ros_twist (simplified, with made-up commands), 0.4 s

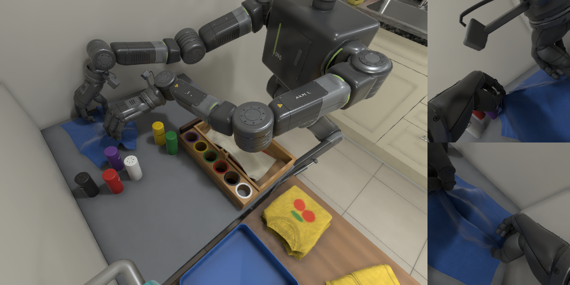R 723 -169 18, -12 -9 -99, 96 26 -13, 34, tips 14 22 124, 21 71 125, 4 72 125, -13 72 122, -28 74 109. L 679 -22 70, 52 11 -85, -83 -18 -53, 0, tips 17 -51 120, 26 -57 126, 3 -54 124, -13 -50 122, -27 -53 110. Base. Camera 625 497 608, -32 -54 -78, -91 41 8

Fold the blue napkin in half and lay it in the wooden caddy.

right_twist: {linear: {x: -0.001, y: -0.001, z: -0.004}, angular: {x: 0.00, y: 0.00, z: 0.00}}
right_gripper: {position: 0.026}
right_thumb: {thumb_x: 0.002, thumb_y: 0.019, thumb_z: -0.003}
right_index: {index_x: 0.000, index_y: -0.010, index_z: -0.001}
right_middle: {middle_x: 0.000, middle_y: -0.005, middle_z: 0.000}
right_ring: {ring_x: 0.000, ring_y: -0.014, ring_z: 0.000}
right_little: {little_x: 0.000, little_y: -0.015, little_z: 0.000}
left_twist: {linear: {x: 0.000, y: -0.001, z: 0.001}, angular: {x: 0.00, y: 0.00, z: 0.00}}
left_gripper: {position: 0.000}
left_thumb: {thumb_x: 0.000, thumb_y: 0.000, thumb_z: 0.000}
left_index: {index_x: 0.000, index_y: 0.000, index_z: 0.000}
left_middle: {middle_x: 0.000, middle_y: 0.000, middle_z: 0.000}
left_ring: {ring_x: 0.000, ring_y: 0.000, ring_z: 0.000}
left_little: {little_x: 0.000, little_y: 0.000, little_z: 0.000}
cmd_vel: {linear: {x: 0.000, y: 0.000}, angular: {z: 0.000}}
